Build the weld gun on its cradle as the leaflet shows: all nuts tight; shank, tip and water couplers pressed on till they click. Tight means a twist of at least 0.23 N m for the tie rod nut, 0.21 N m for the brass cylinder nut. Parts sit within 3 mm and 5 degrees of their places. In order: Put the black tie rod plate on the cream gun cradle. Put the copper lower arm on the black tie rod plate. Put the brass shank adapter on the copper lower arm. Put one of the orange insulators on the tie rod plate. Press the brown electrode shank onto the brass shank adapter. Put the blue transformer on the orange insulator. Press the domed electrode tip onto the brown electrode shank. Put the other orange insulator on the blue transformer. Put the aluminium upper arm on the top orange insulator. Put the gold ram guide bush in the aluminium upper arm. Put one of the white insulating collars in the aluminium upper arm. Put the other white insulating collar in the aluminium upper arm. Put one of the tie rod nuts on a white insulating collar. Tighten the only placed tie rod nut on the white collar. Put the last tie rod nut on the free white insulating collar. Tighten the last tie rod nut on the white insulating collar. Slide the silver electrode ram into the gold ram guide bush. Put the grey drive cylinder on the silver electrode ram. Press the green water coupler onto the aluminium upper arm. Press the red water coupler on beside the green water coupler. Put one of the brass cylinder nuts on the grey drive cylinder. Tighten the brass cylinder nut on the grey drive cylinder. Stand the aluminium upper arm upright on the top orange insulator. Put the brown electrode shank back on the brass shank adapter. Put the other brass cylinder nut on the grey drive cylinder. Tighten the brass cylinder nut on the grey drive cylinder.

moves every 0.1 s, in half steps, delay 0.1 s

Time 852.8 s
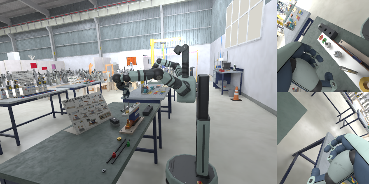C511 R533551727500600500413500549026t513513591i513566591m505537562r492534555e619513707 L473567529500600500462500408016t514481590i514440591m506463562r491466555e536519512

hold
hold
B504505506
B512515516
B521526527
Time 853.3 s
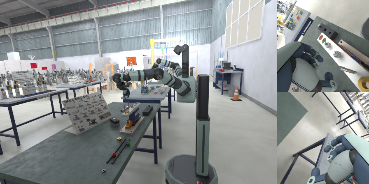C511 R531551726500600499412500548026t513513591i513566591m505537562r492534555e617513707 L474566527499600499462499407016t514481590i514440591m506463562r491466555e536519511

B528534536
B533541544
B536547550
B537549552
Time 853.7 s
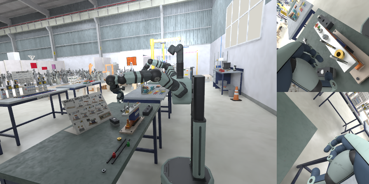C511 R497551702500600500407500537026t513513591i513566591m505537562r492534555e590513695 L464568497500600500474500404016t514481590i514440591m506463562r491466555e529520493

B537548551
B535545548
B531540543
B525532535
